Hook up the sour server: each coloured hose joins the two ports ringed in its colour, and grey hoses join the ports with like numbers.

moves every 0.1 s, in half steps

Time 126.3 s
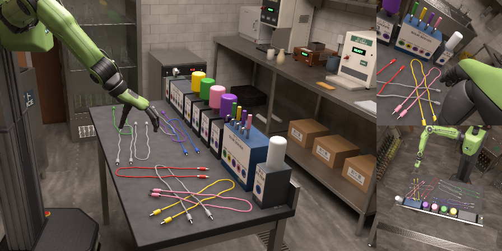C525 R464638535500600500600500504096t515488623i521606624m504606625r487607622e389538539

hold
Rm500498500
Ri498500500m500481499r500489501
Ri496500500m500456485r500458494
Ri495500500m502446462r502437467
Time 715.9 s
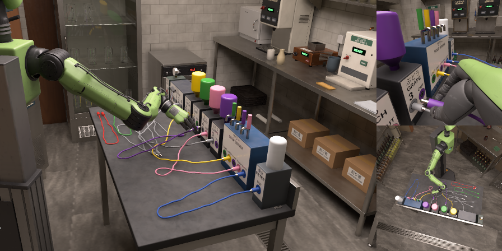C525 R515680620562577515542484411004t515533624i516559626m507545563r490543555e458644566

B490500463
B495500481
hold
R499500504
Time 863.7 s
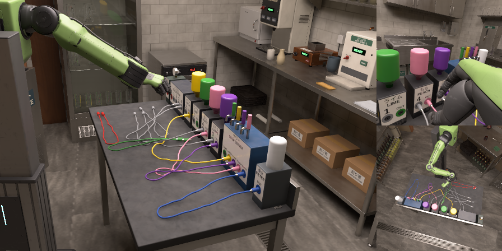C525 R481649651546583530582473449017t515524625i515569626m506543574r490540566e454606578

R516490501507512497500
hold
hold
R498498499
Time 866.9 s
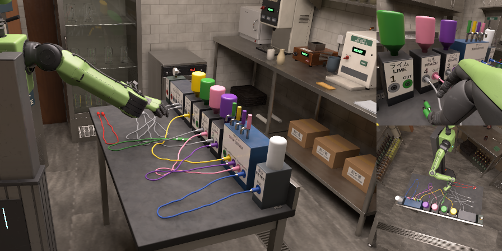C525 R476681656546582534583474450017t515524625i515569626m506543574r490540566e453637582

R498520499e502526501
hold
R500500500
hold
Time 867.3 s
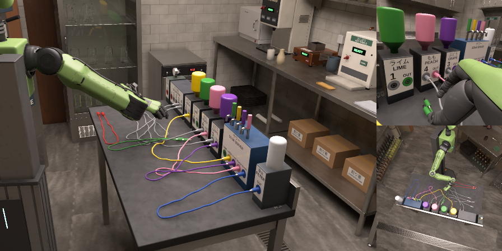C525 R476682656547582534583473450017t515524625i515569626m506543574r490540566e453640583

hold
R510502499506508499500
R522504500510516499500
R532506499513522499500
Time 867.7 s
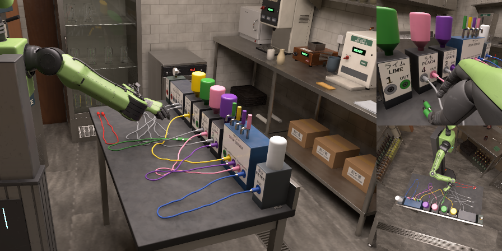C525 R480683656549580534578476443017t515524625i515569626m506543574r490540566e452641583

R535506497516526498500
R538508497517530497500
R538512494516532498500
R536516493516532498500
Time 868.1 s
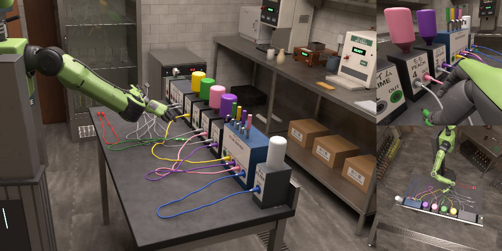C525 R487685655557576531565482426017t515524625i515569626m506543574r490540566e450644587

R533518490514532500500
R528524490511532502500
R524530489508532503500
R514538490506530506500
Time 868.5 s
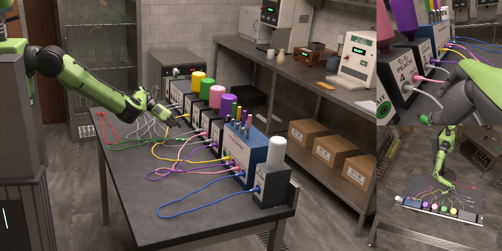C525 R494691652563575522542491410017t515524625i515569626m506543574r490540566e446648593

R504540491501526510500
R494536494498520511500
R491530499498514511500
R494518498
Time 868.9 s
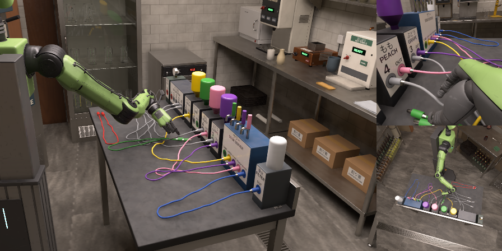C525 R493699651559580513530493405017t515524625i515569626m506543574r490540566e441652599

hold
R498500499500500500500
hold
R502500504t500503500i500499500
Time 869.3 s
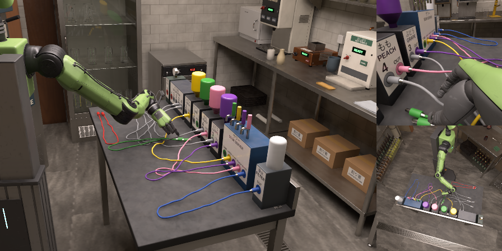C525 R493699651559580513530493405017t515524625i515569626m506543574r490540566e441652599

R517498514501502503500t500508499i501494499m500500499r500500499
R534494525503504507500t500503500i500497500m499500500r500500501
R549494535505504511500t500505499i500496499r500501500
R555498536507504512500t500499500i499500500m500500501r500500501
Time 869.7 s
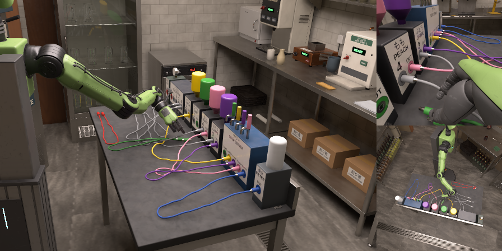C525 R502698656554583514528498404009t515530624i515565625m506543574r490541566e440649607

R546510528508502513500
R532524517508500510500
R520532499
R511532483
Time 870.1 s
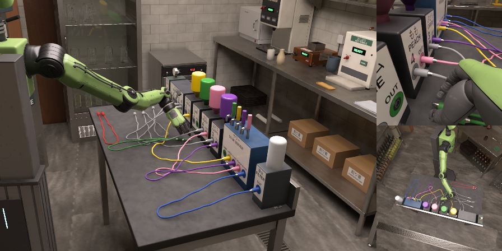C525 R508704658549585517527503404011t515528624i515566625m506543574r490540566e439645615

R508530477498500499500
R508526481
R506524487i500501500
R500522493
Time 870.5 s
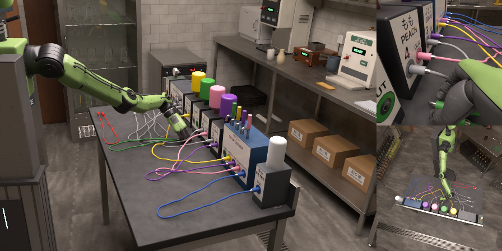C525 R509709655549585517528503404011t515528624i515564625m506543574r490540566e439647614

R493516496501502498500
R488508497501504498500
R483506496499504497500i499502501
R483508496
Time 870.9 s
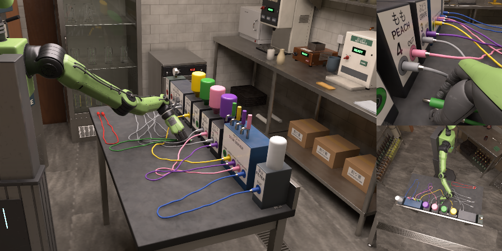C525 R506710654551585516526502403011t515528624i515566626m506543574r490540566e438648612

R489506498
Ri499501500
hold
hold
R501504498
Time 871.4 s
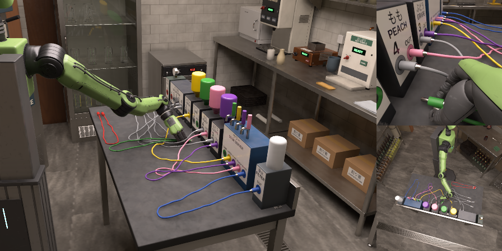C525 R506710654551584515526502403012t515528625i515566626m506543574r490540566e438649612

R505506496
R505506496
Ri499502500m500501500
Ri499503500
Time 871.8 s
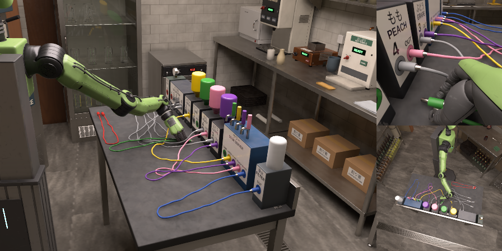C525 R506710653551584515526502403011t515528625i515564625m506543574r490540566e438649612

hold
Rt499500500
Ri500498500
Ri500497501
Rt500501500i500501500m500499500
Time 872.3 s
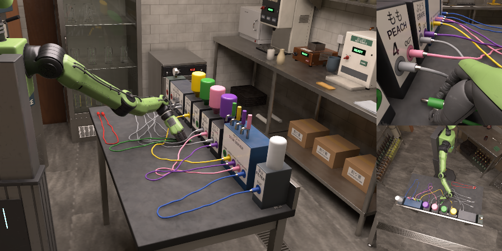C525 R506710653551584515525502403012t515527625i515563626m506544574r490540566e438649612

Rt500510498i501493498m500499499r500500499
R500506500500500500500t501518495i502486495m500500497r500500497
Rt502523493i503481493m500500497
Ri503482494m500500497r500500497
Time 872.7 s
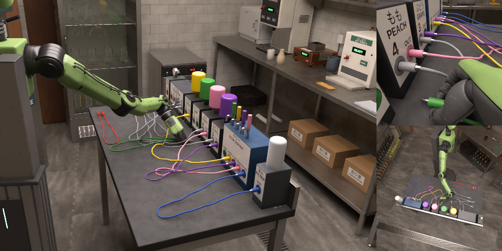C525 R506711653552584515525502403008t516530624i515562625m506544572r490540564e438649612

Rm500500497r500500497
R500504500m500500497r500500497
Rm500500497r500500497
Rm500500497r500500497
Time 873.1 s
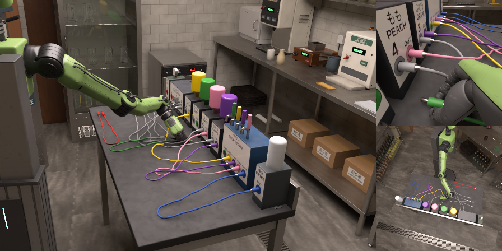C525 R506711653552584515525502403007t516531624i516562625m507544568r490540560e438649612

Rm500500497r500501497
Rm500500497
R500500500m500500497r500501498
Rm500501498r500501499
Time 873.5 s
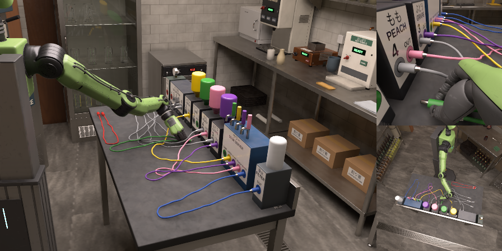C525 R507710653552584515525502403002t517535623i516560625m507544564r490541557e438649612

Ri502484494r500501499
Rm500501499r500501499
Ri503484494r500501499
hold
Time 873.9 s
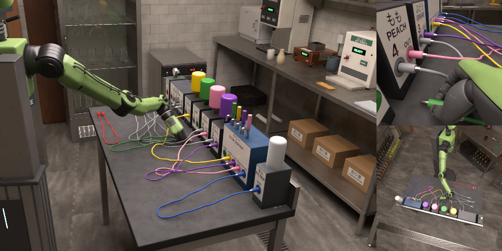C525 R507710653552584515525502403002t518535623i516560625m507545563r490543556e438649611

hold
hold
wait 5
R494482501497502498500
R487460498492504497500
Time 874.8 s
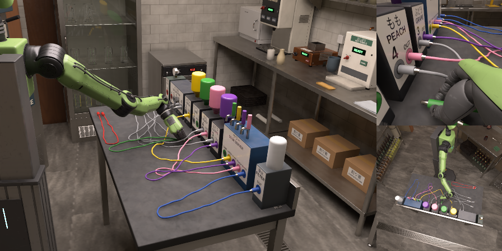C525 R505708653553584513524500403002t517535623i516559625m507545563r490543556e438649611

R479450496491504496500
R474452492491504496500
R483470493495504497500
R493490496498502499500
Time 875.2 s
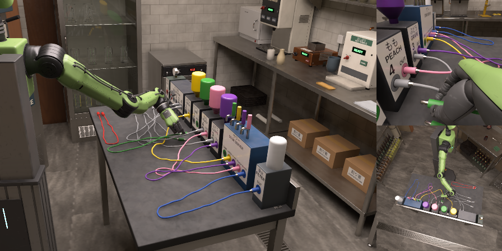C525 R502700652555583507521494402002t517535623i516559625m507545563r490543555e440649608

hold
hold
hold
hold
R506506502503500499500
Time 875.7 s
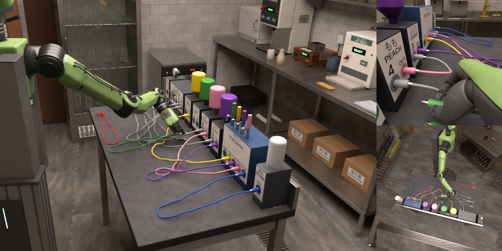C525 R502700651555583507521494402002t517535623i516559625m507545563r490543555e440649608

R515516503506500499500
R519524503507498500500
R521526502507498500500
R516526501506498502500t500513496i502487496
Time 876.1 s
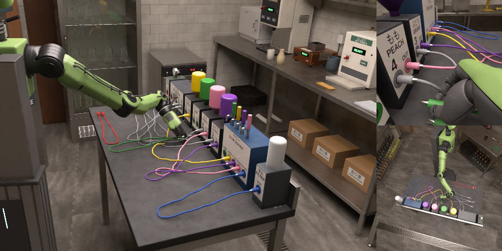C525 R505704652555583511522498402002t517535623i516559625m507545563r490543556e440649609

R512526501505498503500t499508498i500492498
R507522500503498502500t499506498i500494498
R503518499502498501500t500509497i501491497
R501512498t501512497i502489497
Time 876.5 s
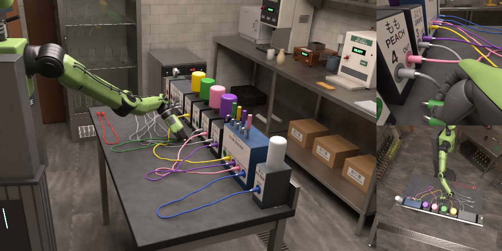C525 R507709652554583514523501403003t516534624i516559625m507545562r490543556e439649611

Rt501514496i502488496
Rt501515495i502486495
Rt501518494i502483494
R500504500i502483493
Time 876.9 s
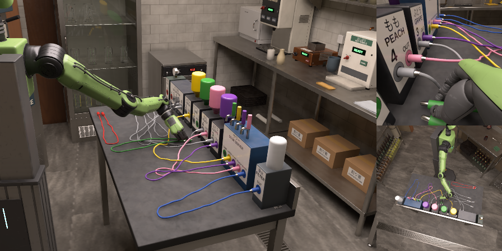C525 R507709652554583514523501403002t516535624i516559625m507545562r490543555e439649611

Rt501512496i502489496m500500502r500499502
Rt500500499i500500499m500499507r500499505
Rt499488501i499512501m500500507r500499507
R502506501499498502500t498485502i498513502m499499508r500500507
